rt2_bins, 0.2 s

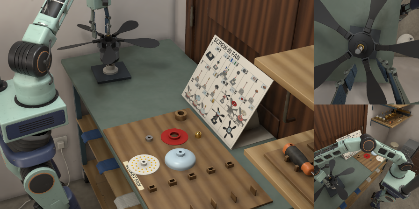R 476 467 202, -1 -1 -100, -98 -21 2, 61. Base. Camera -299 -1432 1122, 41 73 -54, 87 -49 -1

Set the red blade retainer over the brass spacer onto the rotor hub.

0 128 122 146 128 128 128 141 128 128 128
